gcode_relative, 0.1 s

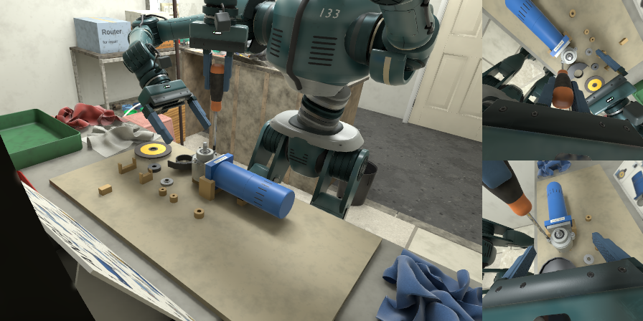R 397 -108 135, -1 77 -64, 100 2 0, 110. L 356 -59 247, 0 -1 -100, 53 -85 1, 29. Base. Camera 875 406 438, -71 -52 -47, -62 78 7

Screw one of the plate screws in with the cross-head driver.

T2 G91 G1 X0.2 Y-0.4 Z0.0 A0.0 B0.0 C-11.4 S0.0
